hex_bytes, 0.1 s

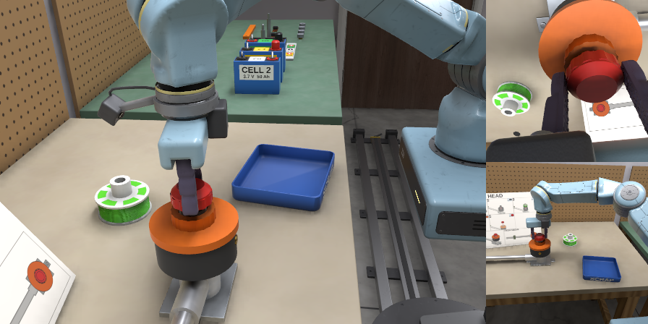R -67 275 484, 1 100 -1, -1 -1 -100, 46. Camera 426, -2 46 89, 100 3 0

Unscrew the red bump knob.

8008008008037FF7F8250
